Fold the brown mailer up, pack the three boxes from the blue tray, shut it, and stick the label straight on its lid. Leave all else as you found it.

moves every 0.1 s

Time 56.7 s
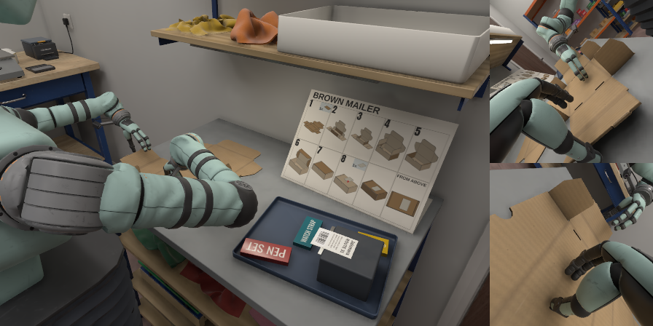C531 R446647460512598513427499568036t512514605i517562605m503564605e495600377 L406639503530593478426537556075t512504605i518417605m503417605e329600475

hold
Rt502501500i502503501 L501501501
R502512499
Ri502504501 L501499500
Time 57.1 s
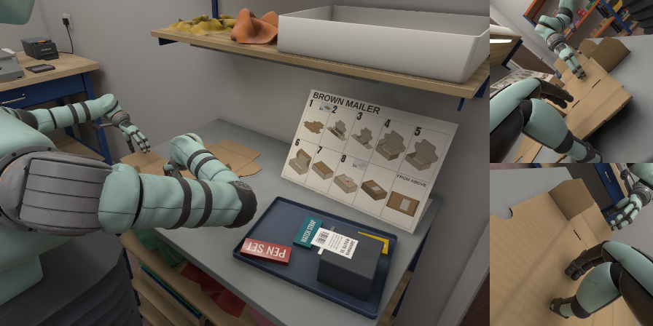C531 R446647460512598513427499568036t511514604i517562604m503564605e494600377 L405640504530593478426537556074t512504605i518417605m503417605e329601475

Rt502502500
Ri502505502
L501499501
Rt503502500i503506502
hold
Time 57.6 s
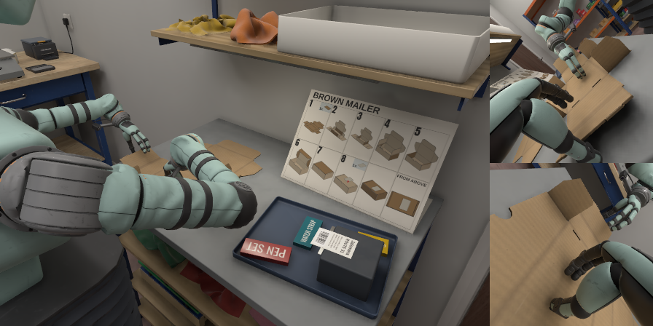C531 R446647461511598514427498568036t512514604i517561605m503564605e495600377 L405640504530593478426537556074t512504605i518417605m503417605e330601475

Ri503507502
Rt502503501
Ri502508502
Ri502508501 L503502499499500498500
R501512498t502503500i502509501 L507507496497500496500
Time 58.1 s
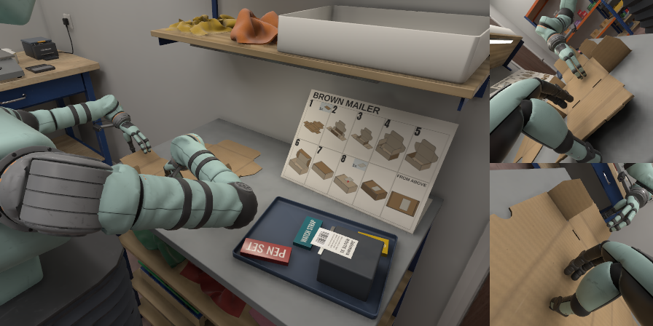C531 R446647461511598514427498568036t512515605i518562606m503564605e495600376 L406641504531592477427538556074t512504605i518417605m503417605e330601475

L510507493497500497500
L513502490
L514499489499500499500
Ri503509500 L513499489499500498500
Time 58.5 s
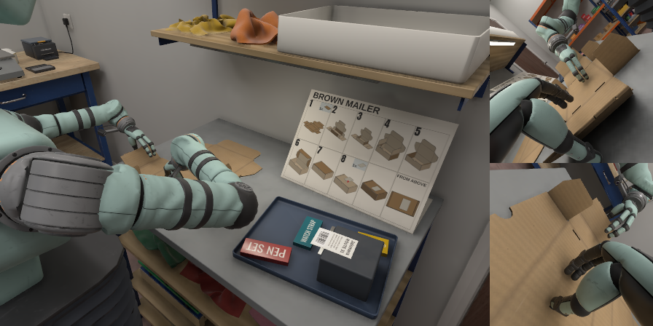C531 R446647460511598514427498568035t513515605i518563606m503564605e495600376 L412642499534590474428543555075t512504605i518417605m503417605e332604474

L515500488499499498500
Rt503502500i503509500 L518500485499500498500t501499499
L519501484499500499500
Rt502501500i502509501 L517500487
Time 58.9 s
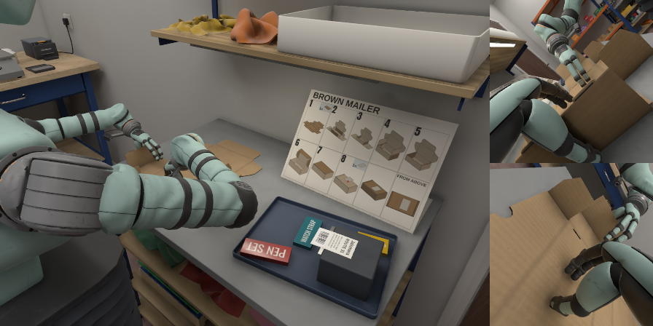C531 R447647460512598513427499568036t513516604i518563605m503564605e495600377 L419643493536589473428545554075t513505604i518417605m503417605e334607472

L512496491501500501500
L508490493502500503500
L509486493504500505500t500494501
L511485492505500507500t500492502
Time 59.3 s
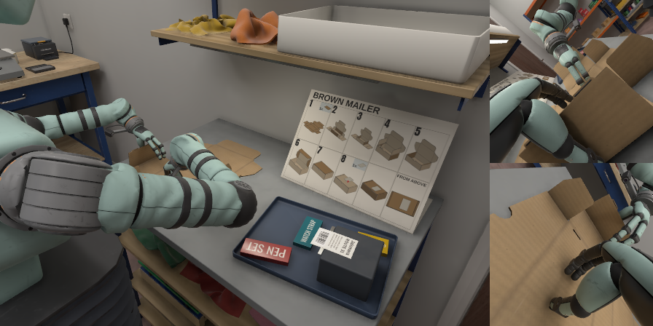C531 R446647461512598513427499568036t513514604i518562605m503564605e495600377 L422639491530593479426536556081t513510603i518417605m503417605e334605474

Ri502511502 L513485490506500508500t500490502
L513487489506500508500t500488502
Ri502512502 L514489489505500508500t500486503
Ri502512501 L515492489505500507500t500484503
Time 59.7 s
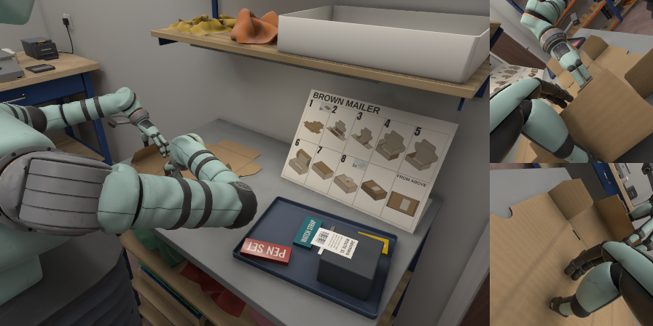C531 R446647460511598514427498568036t513515604i518562605m503564605e495600376 L426633487517598488422520559081t513511603i518417605m503417605e337599478

L516494488504500506500t500483503
Rt503502500i502513501 L515496488503500505500t500482503
L505498496500501501500t500480503
Ri503513501 L490500509496501496500t501479503
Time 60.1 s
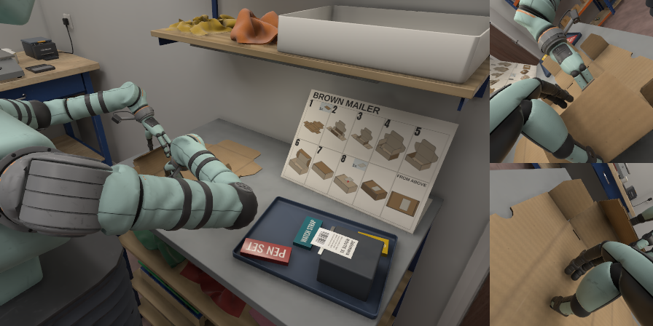C531 R446647460511598514427498568035t513516604i517563606m503564605e495600376 L429630485511599492421513560077t513507604i518417605m503417605e341596480

Rt503501500 L480499518494500492500t501481502
Rt503500500i503512500 L476496520493500491500t500485501
L477488518
L481479516500500500500t500498500
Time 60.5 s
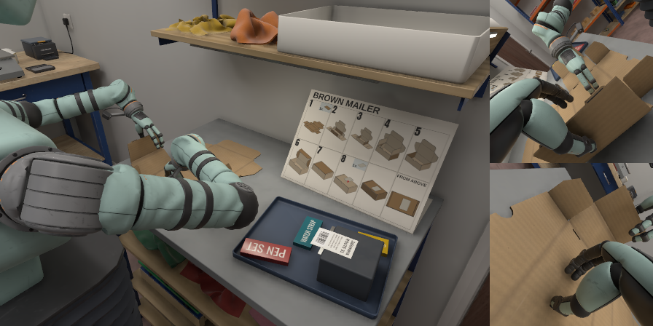C531 R447647460511598514427498568035t513516604i518564605m503564605e495600376 L421628492520597486423524558061t513491605i518417605m503417605e333596479

R500503499 L489473510504500505500t500503500
R500488499t502499501 L499470501507500510500t500508500i500502500m500505500
R509476502498500499500 L508476486507500509500t500508499i500504500m500504500
R523470504496499500500t498499500i499495500 L515487468506500504500t500505499i500502500m500501500
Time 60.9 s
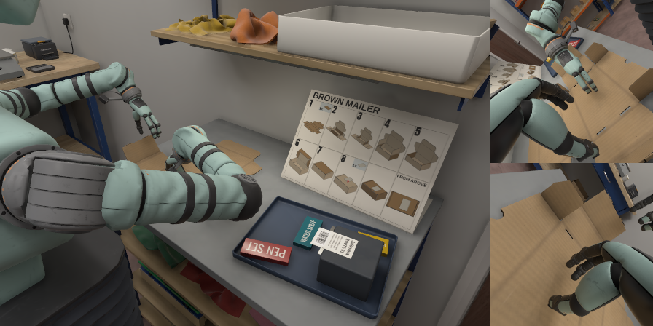C531 R450641462512599511427501568042t515515605i520575606m503564605e497597377 L420617491508600495420510560064t513497605i518420605m503421605e333586482

R532471505494499500500i498490500 L519494457505500500500t500500499i500504500m500504500
R535472507494500500500i498490500 L521497455504500499500t500501500i500502500m500501500
R535473508494500500500 L521499457504500499500t500493500i499506500m500504500
R535473508494499500500 L522501458504500499500t500497500i500502500
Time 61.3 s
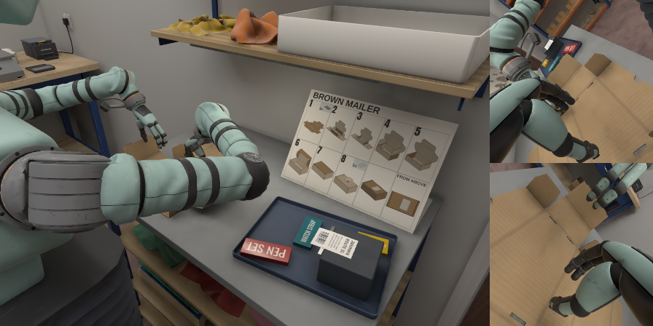C531 R465629465511599502426507567037t513515604i518565606m503564605e500585380 L429616472509600503420505560059t513495605i518424605m503423605e336587483

R535474508494499501500 L522501458504500499500t500493500i500507500m500508500
R535476508495500500500 L521501458504500499500m500506500
R529493505495500500500 L521501457504500499500t500496500i500510500m500510500
R519520500494499500500 L521501457504500499500t500497500i500505500m500505500
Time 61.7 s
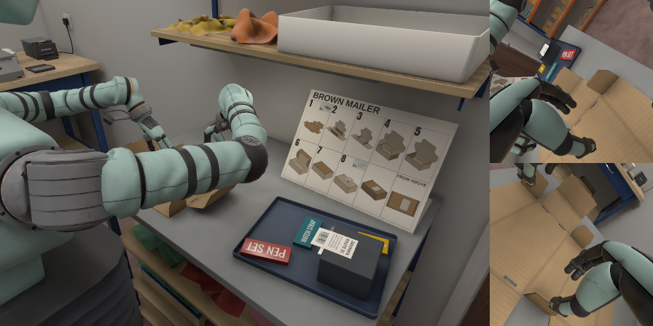C531 R479624468510599493425512565037t513515604i518564606m503564605e499578384 L439617454510599509420502560046t513490605i518432605m503431605e347589483

R510525498 L521501458504500499500t500496500i500505500m500505500
R503512498499500499500 L521501458505500499500i500503500m500504500
L521503458505500499500t500496500m500503500
L521506459504500499500t500495499i500504499
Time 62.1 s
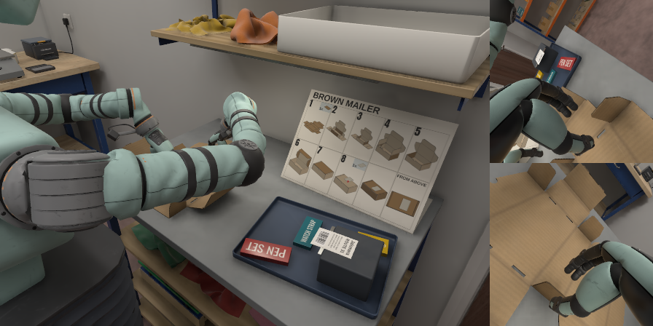C531 R481629467511599491425514565037t513515604i518564606m503564605e498581385 L449619436510598517420498560038t513487605i518436605m503436605e364591481

R499499499500500500500 L517516471504500498500t501486498i500510498m500504499
R499499499 L512531489504500499500t500498500i500502500m500501500e510526485
L506529499503500499500t500502500i500497500m500499500
L501513501i500494501m500498501
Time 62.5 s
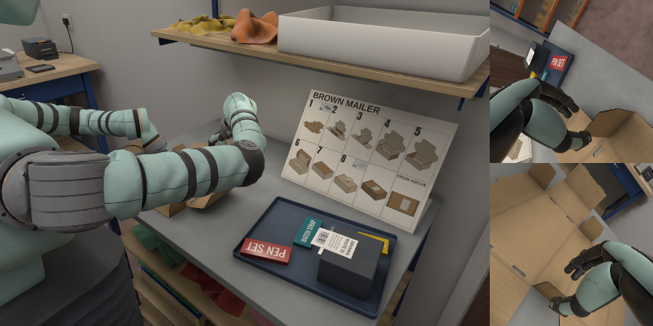C531 R481629467511599491425514565037t513515604i518564606m503564605e498581385 L454629431512597521420496560032t513482604i518438605m503437605e371598475

hold
hold
hold
hold
hold
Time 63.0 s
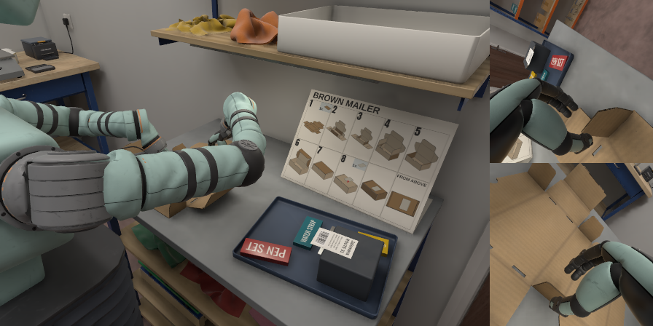C531 R481629467511599491425514565037t513515604i518564606m503564605e498581385 L454629431512597522420497560036t513485604i518436605m503436606e371599475

R498499500 L498499499
hold
L499499499
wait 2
R501507497t500502500i500496500m500497500 L500507500t500497501i500503500m500504500
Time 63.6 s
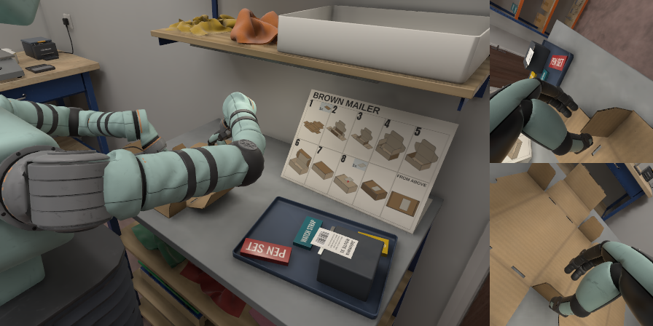C531 R480629467511599491425514565037t513515604i518564606m503564605e497581386 L454629431512597522420497560036t513485604i518436605m503436606e371599475

R502515495500501500500t500503500m500499500 L501516502t500496500m500502499
R502516495t500512498i499491498m500496499 L501516502500501500500t501487498i500508499m500505499
R501512497t500503500i500495500m500496500 L500512502t500496500i500504500m500504500
R500506498t500503500i500497500m500495500 L500506501t500497500m500502500
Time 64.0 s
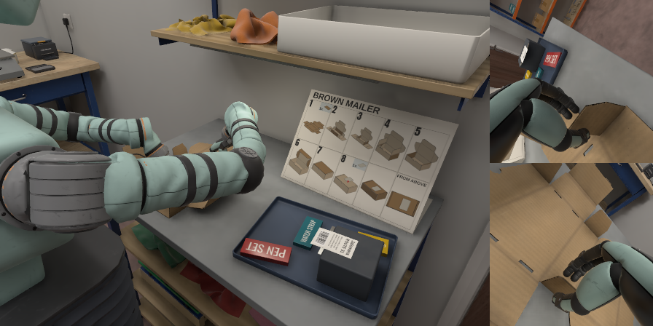C531 R481636466510599491425514565024t513522604i518557605m504561605e497585384 L454636432512597521421497561022t514476603i518442605m503440605e369603473

Rt500501500m500499500 Lt500489497i500508498m500505499
Rt501513497i499491498m500496499 L499499499t500499500i500501500m500501500
Rt500503500i500497500m500496500 Lt500492498i500506499m500504499
Rt499502501i500495500 Lt499505502i500498501m500501501
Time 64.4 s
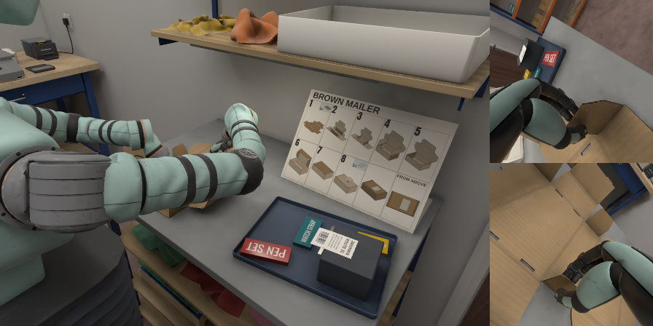C531 R482637466510599491425514565013t514528603i517552604m504556605e497585384 L454637432512597521421497561015t513472603i518445604m503443605e369603473

Rt499498502i500498501m500496501 Lt499501502i500502501m500504501
R499499499t499501501i500496500m500496500 Lt500501502i500502501
Rt500504500i500495500m500495500 Lt500497500i500504500m500505500
Rt500505500i500495500m500495500 Lt500494500i500505500m500506500
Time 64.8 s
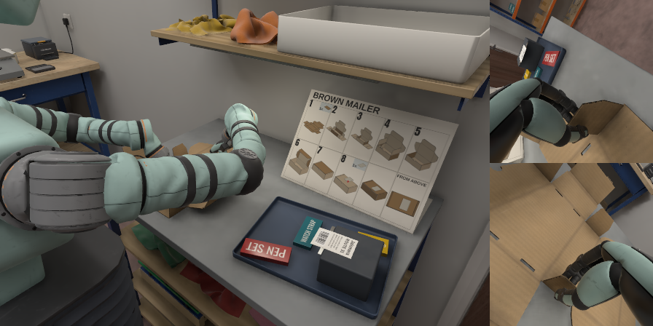C531 R482637466510599491426514565012t513526605i518550605m504552605e497585384 L454637432512597521421497561014t513473605i518447605m503447606e369603473

Rt500505500i500495500m500495500 Lt500494500i500505500m500506500
Rt500505500i500494500m500495500 Li500505500m500506500
Rt500505500m500495500 Lt500495500i500505500m500506500
Rt500500499i500499500m500495500 Lt500495500i500505500m500506500
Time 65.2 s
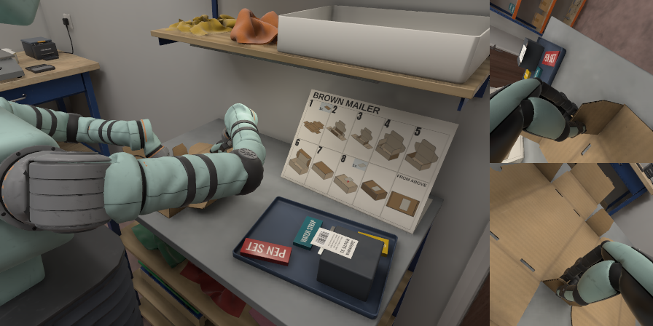C531 R481637466510599491425514565002t513531605i518545606m504546605e497585384 L454637432512597521421497561001t513468605i518454605m503454606e369603473

Rt501509496i499493497m500498498 Lt500495498i500504499m500503499
Rt502520492i499487494m500496497 Lt502484493i499509496m501505496
Rt504530485i498483491m500494495 Lt503474487i498514492m501508494
Lt504472485i498516491m501510494
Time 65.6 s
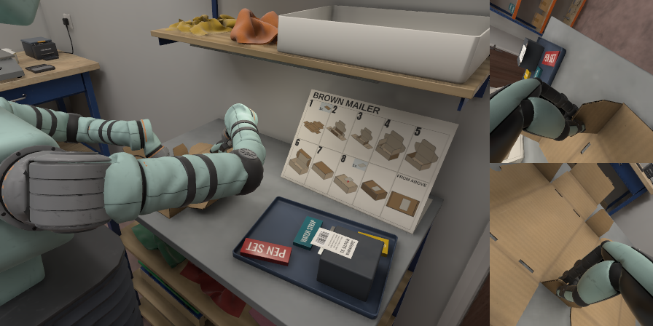C531 R481637466510599491426514565000t513531605i520541605m503543604e497585384 L454637432512597521421497561000t513466604i519456605m504455605e369603473

Rt503531485i496483491m501494497
R498499497501500499500t503529486 L501499500501500499500i494514493
R496500495502499498500t503528486i497480490 L502500503502500499500i496515492
R494500493503499498500 L503499505503500498500t503474486
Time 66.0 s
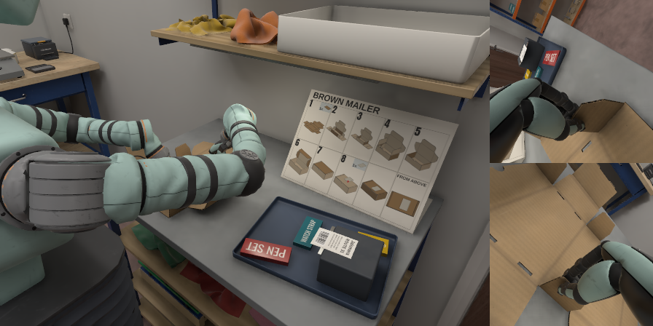C531 R481637465512599493425514565000t513534604i518544606m504544604e498586383 L455637433513597523421497561000t513465604i519456605m505455605e369603473

R493500492503499497500 L504499507505500497500
R492500491503499496500 L505499509506500496500
R491501490504499496500 L506500511506500496500
R490502488505499498500 L507502512506500496500
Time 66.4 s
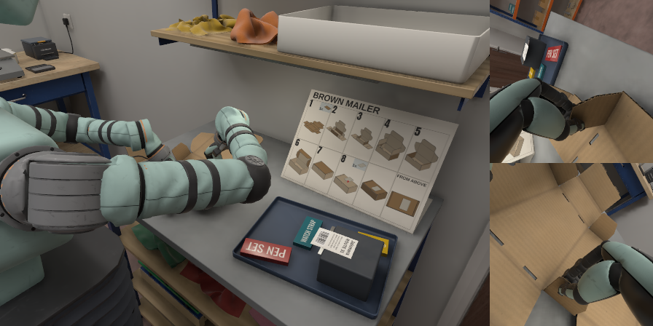C531 R478636462518598499426514565000t512534604i518544606m504544604e501586378 L457636436518594529421496561000t513465604i518456605m505454606e369603473

R489503487507499499500 L507503512507500495500m499512493
R489505487508499500500 L506504512507500495500
R490506488508499501500i498478489 L506506512507500495500
R490508489508499501500 L506507511507500495500
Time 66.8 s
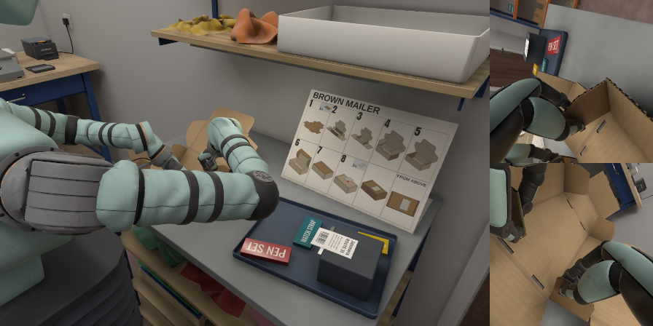C531 R474637458519597512425507566000t511534604i518544606m505544604e504591370 L460637440525590537421497561000t513465604i518456604m501455605e367605472

R491509490507499501500 L505507509506500496500t502480491i499512495m503508496
R494506493504500501500t506527487m499493498 L503505507t501493498i499504499m501502499
Lt500501500i499499500m500499500
R498502499 Lt499501500i498499500m499498500
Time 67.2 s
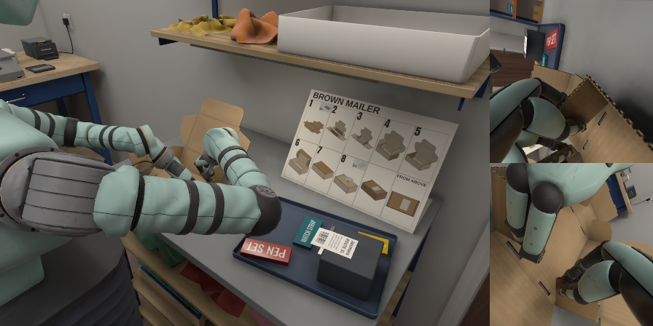C531 R472639456519596519425501566000t511534604i517544606m503544605e505594365 L461639443528587541421496561000t514467605i519455605m502455605e367606472

L499501501t499501500i500498500m499498500
Lt499502500i500498500m499497500
Lt499508500i500491500m500491500
Lt500511500i500489500m501489500
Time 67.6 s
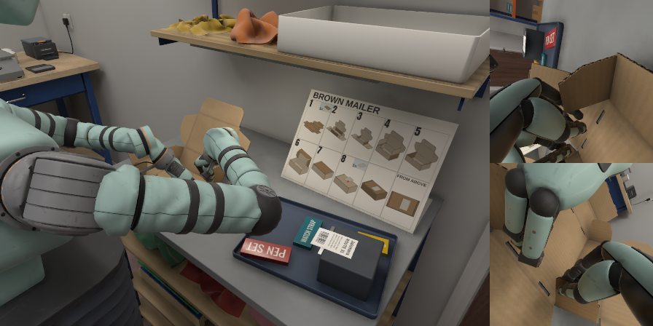C531 R472639456518596519425501566000t512534604i517544606m502544605e505594365 L461640443528587541421496561003t513468605i518453605m501452605e367606472

hold
Lt500506500m502495500
Li499498500
hold
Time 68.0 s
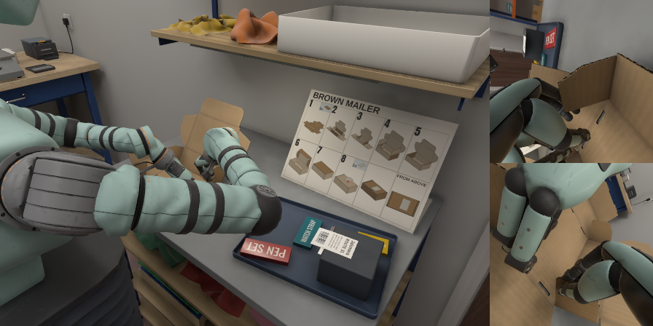C531 R472639456518596519425501566000t512534604i517544606m502544605e505594365 L461640443528587542421496561023t513478604i518443605m503442605e367606472

L498497499t500502500i500498500m501498500
L494489492t500505500i500495500m500496500
L490480485m500496500
L488472483
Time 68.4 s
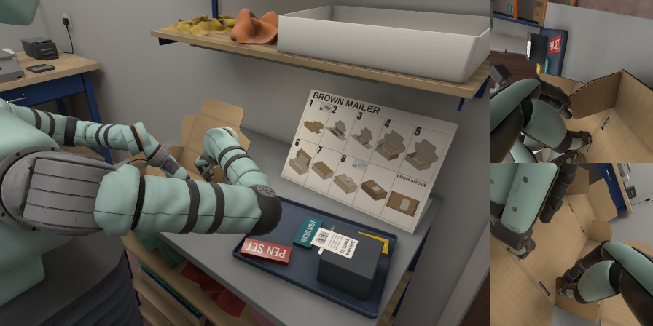C531 R472639456518596519425501566000t512534604i517544606m502544605e505594365 L458634439528587542421496561031t513482604i518438605m503439605e367606472

R498502498 L486469486
R497504496502500501500 L478475502499499502500
R496507494504500501500 L469482518497499505500e474484516
R495509493505500501500 L465485525496499506500
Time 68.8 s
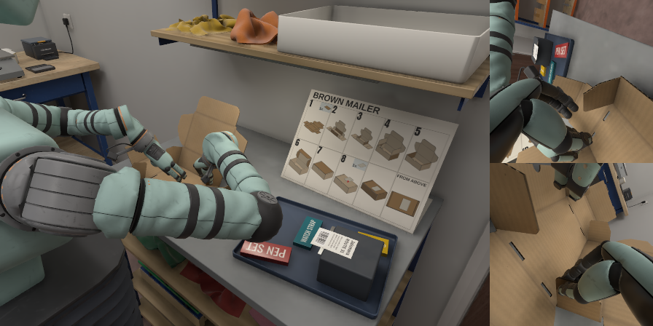C531 R472640455518596522425499566000t512534604i517544606m502544605e505596362 L449625440525588540420495560033t513483604i518438605m503438605e362600477

R495509494505500501500 L464487527496499506500t500501500m500499500
R496509495505500501500t507527486i498477488 L465487527496500506500
R496509494504500501500 L465487526496500506500i500499500
R497509495504500501500 L464489526496499507500t500501500
